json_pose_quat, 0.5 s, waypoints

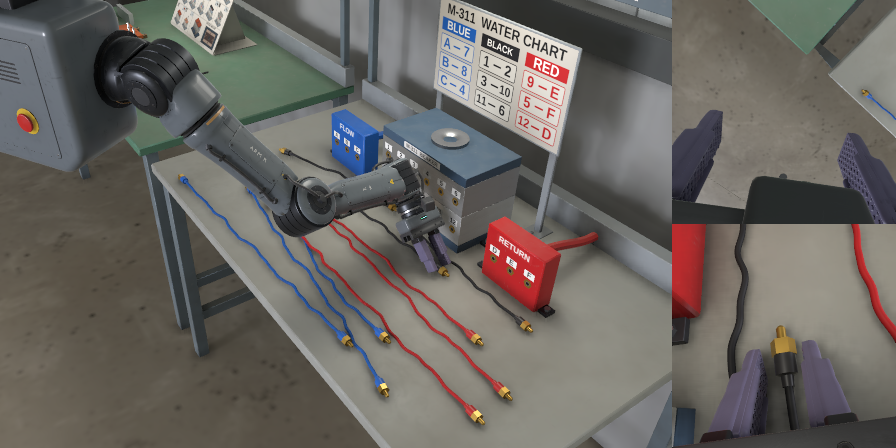R 375 -660 800, -33 -62 -71, -88 47 0, 29. L 535 396 1315, 0 0 -100, 0 -100 0, 94. Base. Camera -764 -975 1771, 72 36 -59, 44 -90 -1
{"right": {"position": [0.375, -0.660, 0.800], "rotation": [0.324, 0.474, -0.795, 0.196], "gripper": 0.029}, "left": {"position": [0.535, 0.396, 1.315], "rotation": [0.000, 1.000, 0.000, 0.000], "gripper": 0.094}, "base": [0.000, 0.000, 0.000]}

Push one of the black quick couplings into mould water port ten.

{"right": {"rotation": [0.324, 0.474, -0.795, 0.195], "gripper": 0.001}, "left": {"position": [0.534, 0.396, 1.315]}}
